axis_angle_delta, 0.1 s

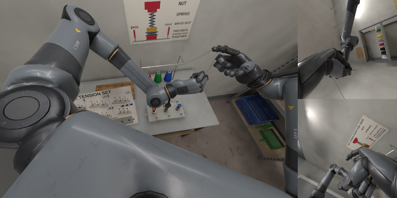R 428 -93 517, -53 82 20, 84 54 0, 50, tips 17 1 124, 28 92 125, 6 44 75, -13 40 67. L 459 -80 410, 94 -35 1, 29 76 -58, 0, tips 15 -43 124, 24 -51 125, 6 -44 69, -13 -41 61. Base. Head 22 62. Camera 110 23 741, 44 17 -88, 37 -93 0

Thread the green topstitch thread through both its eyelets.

right position: 0.0 0.0 0.0; gripper: 5.0; thumb: 0.0 0.1 0.0; index: 0.0 -0.1 0.0; middle: 0.0 0.0 0.0; ring: 0.0 0.0 0.0
left position: 0.1 0.5 0.9; thumb: 0.2 -0.5 -0.1; index: 0.0 0.5 -0.2; middle: 0.0 0.0 0.1; ring: 0.0 0.0 0.0
base: 0.0 0.0 0.0
